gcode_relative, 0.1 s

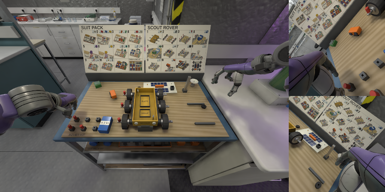R 531 -353 1018, -3 4 -100, 97 24 -2, 76, tips 15 1 124, 24 92 125, 6 92 126, -10 41 66. L 462 341 922, 0 26 -97, -100 0 -1, 19, tips 15 -23 124, 15 -71 126, 6 -43 74, -10 -40 66. Base. Head 0 45. Camera 165 0 1322, 71 0 -70, 0 -100 0

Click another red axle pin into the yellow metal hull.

T1 G91 G1 X0.8 Y-1.5 Z0.6 A-0.5 B-0.3 C0.4 S76.0
T2 G91 G1 X-0.3 Y0.6 Z-3.7
